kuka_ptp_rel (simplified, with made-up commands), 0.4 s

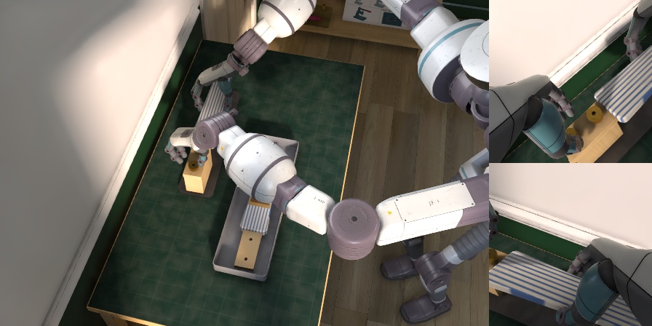R joints -22 106 34 107 60 -38 83, 741 -480 116, 14 28 -95, 89 -46 0, 63, tips 21 11 153, 30 96 154, 6 95 154. L joints 114 2 -87 66 69 -57 26, 857 -273 140, 0 1 -100, -75 66 1, 41, tips 24 -27 154, 30 -88 155, 6 -88 154. Torso joints 405. Base. Camera 943 724 1503, -14 -56 -82, -96 27 -2

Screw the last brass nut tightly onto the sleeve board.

R: PTP_REL {A1 -0.12, A2 -0.32, A3 -0.15, A4 -0.20, A5 0.11, A6 0.42, A7 -0.37}
R: GRIP(48.7)
L: PTP_REL {A1 -0.21, A2 1.86, A3 -0.09, A4 3.24, A5 -0.96, A6 -0.55, A7 1.52}
L: GRIP(39.7)
L: SET_thumb({thumb_x 0.0, thumb_y -0.8, thumb_z 0.2})
SET_torso({t1 1.3})
